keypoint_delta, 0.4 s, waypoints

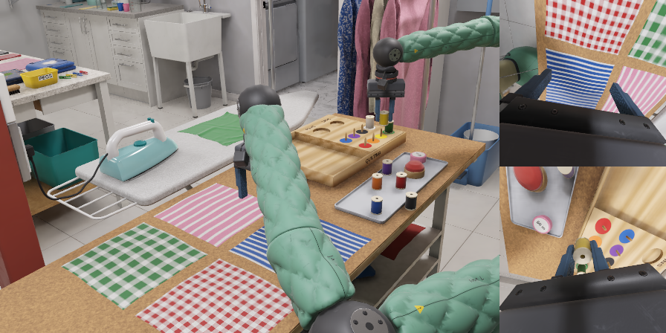R 400 568 1543, 0 100 0, -99 0 14, 29. L 2 524 954, 0 100 0, -75 0 66, 110. Base. Camera 706, -2 42 91, 100 5 0

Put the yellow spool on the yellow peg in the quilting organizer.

R512509571495500501507500499 L500500500
